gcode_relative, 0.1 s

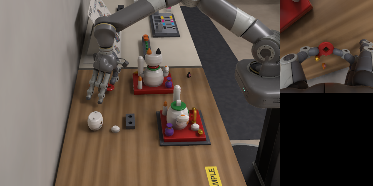R 731 -35 29, 0 0 -100, 52 85 0, 41, tips 0 -34 158, 30 109 169, 0 30 161, -30 109 170. Base. Camera 647 1365 904, -3 -84 -54, -100 4 0

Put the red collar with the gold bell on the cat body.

G91 G1 X-12.1 Y11.7 Z15.2 A0.1 B-0.1 C-4.3 S26.5
M100 (thumb) 0.0 1.0 0.1
M100 (middle) 0.0 -1.1 -0.9
M100 (ring) 0.0 -1.0 0.4
